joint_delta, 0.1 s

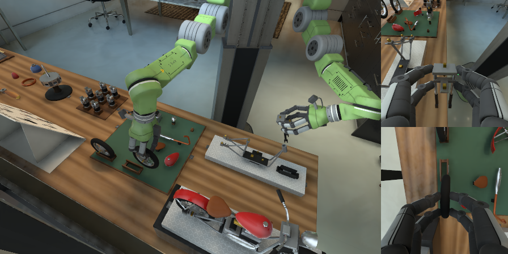R joints 25 31 45 20 141 106 -35, 617 -476 149, 9 -14 -99, -91 40 -13, 11, tips 19 -12 146, 18 15 146, -18 14 146, -18 -13 145. L joints 5 -3 65 27 105 -146 38, 457 58 133, -34 -70 -63, -90 43 1, 39, tips 18 27 146, 18 -27 146, -18 -26 146, -18 26 146. Torso joints 775. Base. Camera 989 -328 689, -66 1 -75, -1 100 2

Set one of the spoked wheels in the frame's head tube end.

R443445565525475558526489t500536475i500449460m500451461r500547463 L500499500501499501500485t500488496i500518495m500516495r500484495 B500500500
